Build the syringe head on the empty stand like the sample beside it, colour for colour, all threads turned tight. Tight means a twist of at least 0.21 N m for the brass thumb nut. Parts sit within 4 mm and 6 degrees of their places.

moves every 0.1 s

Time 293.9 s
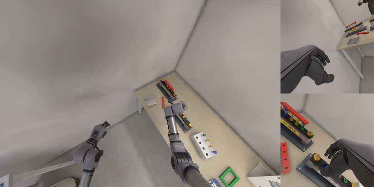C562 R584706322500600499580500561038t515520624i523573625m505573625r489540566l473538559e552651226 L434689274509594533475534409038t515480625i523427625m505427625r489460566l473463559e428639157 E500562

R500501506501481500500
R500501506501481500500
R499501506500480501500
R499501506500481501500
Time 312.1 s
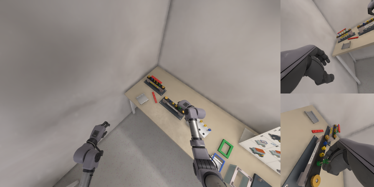C562 R589707324523596518443498582012t515533624i522560625m505559625r488543556l472540551e576646219 L431687274509594533476534409038t515480625i523427625m505427625r489460566l473463559e426637157 E500562

hold
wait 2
Rt501510497i500494498m500494497
Rt499500500i500499500m500499500
Rt500499500i500501500m500501500
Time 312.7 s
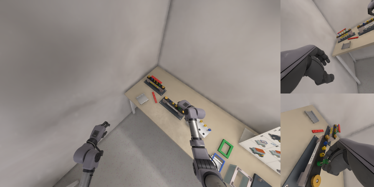C562 R589707324523596518443498582013t515531624i522560626m505560625r488543556l472540551e576647220 L431687274509594533476534409038t515480625i523427625m505427625r489460566l473463559e426637157 E500562

hold
Rt500500499i500501500m500501500
Ri500501500m500501500
Rt500496500i501506500m500506500
Rt501492500i501507499m500509499r500498504l500499504
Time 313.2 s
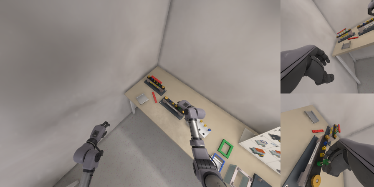C562 R589707324523596518443498582019t514529624i522563626m505563626r488543556l472540551e576647220 L431687274509594533476534409038t515480625i523427625m505427625r489460566l473463559e425637157 E500562

Rt501494501i501506500m500506500r500499505
Rt500498500m500503500r500499505l500499505
Rr500499505l500499504
Rt500501500r500499505l500499504
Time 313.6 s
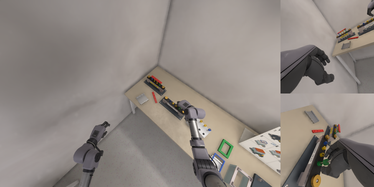C562 R589707324523596518443498582030t515524624i522569626m505569625r488541562l473538557e576647220 L431687274509594533476534409038t515480625i523427625m505427625r489460566l473463559e425637157 E500562

Rr500499504
hold
hold
R500497500
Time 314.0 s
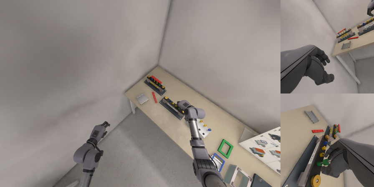C562 R589707324523596518443498582030t515525624i522569626m505569625r489540566l473538559e576647220 L431687274509594533476534409038t515480625i523427625m505427625r489460566l473463559e426637157 E500562

R501492499
R503483498
R506474496500502500500t500498500i500501500m500502500
R511465492500504500500i500502500
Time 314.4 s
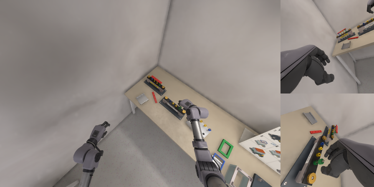C562 R591698322523596517444498583031t515524624i523570626m505570625r489540566l473538559e579646217 L431687274509594533476534409038t515480625i523427625m505427625r489460566l473463559e425637157 E500562

R517458487500506500500t500498500
R525458482500509499500
R531463478500512499500
R536474474500513500500
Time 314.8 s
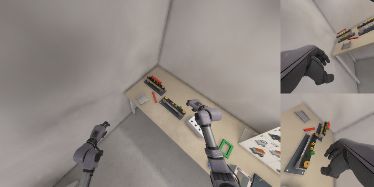C562 R602682314526595514456499590034t515522624i523571626m505571626r489540566l473538559e592642208 L431687274509594533476534409038t515480625i523427625m505427625r489460566l473463559e425637157 E500562

R540484471500514500500
R542497470499515499500
R542509470499516499500
R538522473500514500500
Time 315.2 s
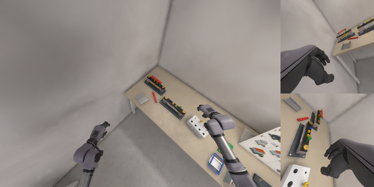C562 R619682302529595507477500597034t515522624i523571626m505571626r489540566l473538559e608630195 L431687274509594533476534409038t515480625i523427625m505427625r489460566l473463559e425637157 E500562

R533531475500513500500
R527536480500510499500
R520536485500508499500
R514528490500505499500
